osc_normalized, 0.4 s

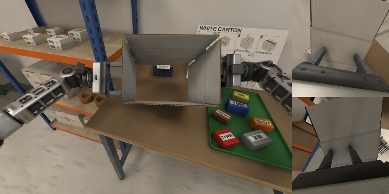R 548 -121 194, -13 99 0, -66 -9 -75, 48. L 492 146 167, 14 -99 0, -66 -9 -74, 90. Base. Head 10 41. Camera 123 14 420, 74 13 -66, 17 -99 0

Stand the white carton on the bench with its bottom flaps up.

[0.022, 0.002, 0.006, -0.061, 0.419, -0.002, 0.13, -0.018, -0.004, 0.049, -0.064, 0.433, 0.004, -0.63, 0.000, 0.000, 0.000, 0.000, 0.000]
